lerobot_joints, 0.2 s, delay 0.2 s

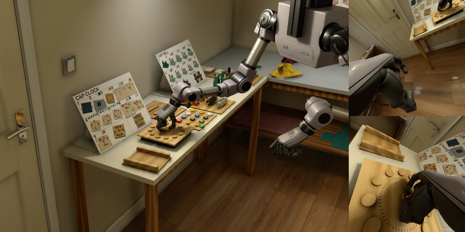R joints 16 9 77 7 -57 2, 571 -347 35, -1 -1 -100, 100 -6 -1, 16, tips 16 25 108, 23 68 109, 5 43 74, -11 40 65, -27 37 59. L joints -9 39 127 45 -73 -7, 420 330 173, 0 0 -100, -87 50 0, 28, tips 16 -17 109, 24 -76 110, 5 -43 74, -11 -40 66, -27 -38 59. Torso joints 619. Base. Camera 1546 1363 1037, -47 -78 -42, -86 51 0
{"right_j1.pos": 15.6, "right_j2.pos": 8.8, "right_j3.pos": 77.5, "right_j4.pos": 6.7, "right_j5.pos": -57.0, "right_j6.pos": 2.1, "right_grip.pos": 17, "right_thumb_x.pos": 15.7, "right_thumb_y.pos": 24.7, "right_thumb_z.pos": 108.0, "right_index_x.pos": 22.8, "right_index_y.pos": 67.8, "right_index_z.pos": 109.1, "right_middle_x.pos": 5.0, "right_middle_y.pos": 43.3, "right_middle_z.pos": 73.8, "right_ring_x.pos": -11.3, "right_ring_y.pos": 39.8, "right_ring_z.pos": 65.4, "right_little_x.pos": -27.0, "right_little_y.pos": 37.5, "right_little_z.pos": 59.2, "left_j1.pos": -8.9, "left_j2.pos": 38.8, "left_j3.pos": 126.5, "left_j4.pos": 45.2, "left_j5.pos": -72.6, "left_j6.pos": -6.7, "left_grip.pos": 29, "left_thumb_x.pos": 15.8, "left_thumb_y.pos": -16.7, "left_thumb_z.pos": 108.5, "left_index_x.pos": 23.6, "left_index_y.pos": -76.0, "left_index_z.pos": 109.9, "left_middle_x.pos": 5.0, "left_middle_y.pos": -43.1, "left_middle_z.pos": 73.9, "left_ring_x.pos": -11.3, "left_ring_y.pos": -40.3, "left_ring_z.pos": 65.5, "left_little_x.pos": -27.0, "left_little_y.pos": -37.5, "left_little_z.pos": 59.2, "t1.pos": 618.6, "forward.pos": 0.0, "left.pos": 0.0, "turn_left.pos": 0.0}

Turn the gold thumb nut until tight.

{"right_j1.pos": 27.5, "right_j2.pos": 17.6, "right_j3.pos": 63.3, "right_j4.pos": 46.9, "right_j5.pos": -72.3, "right_j6.pos": -60.5, "right_grip.pos": 10, "right_thumb_x.pos": 15.7, "right_thumb_y.pos": 24.6, "right_thumb_z.pos": 108.1, "right_index_x.pos": 22.6, "right_index_y.pos": 61.6, "right_index_z.pos": 109.1, "right_middle_x.pos": 5.0, "right_middle_y.pos": 43.3, "right_middle_z.pos": 74.3, "right_ring_x.pos": -11.5, "right_ring_y.pos": 39.7, "right_ring_z.pos": 65.4, "right_little_x.pos": -27.3, "right_little_y.pos": 37.4, "right_little_z.pos": 59.3, "left_j1.pos": -8.7, "left_j2.pos": 38.7, "left_j3.pos": 126.4, "left_j4.pos": 45.2, "left_j5.pos": -72.8, "left_j6.pos": -6.8, "left_grip.pos": 29, "left_thumb_x.pos": 15.9, "left_thumb_y.pos": -17.5, "left_thumb_z.pos": 108.4, "left_index_x.pos": 24.1, "left_index_y.pos": -76.0, "left_index_z.pos": 109.9, "left_middle_x.pos": 5.0, "left_middle_y.pos": -43.1, "left_middle_z.pos": 74.0, "left_ring_x.pos": -11.5, "left_ring_y.pos": -40.3, "left_ring_z.pos": 65.6, "left_little_x.pos": -27.3, "left_little_y.pos": -37.7, "left_little_z.pos": 59.1, "t1.pos": 618.7, "forward.pos": -0.1, "left.pos": 0.0, "turn_left.pos": 0.0}
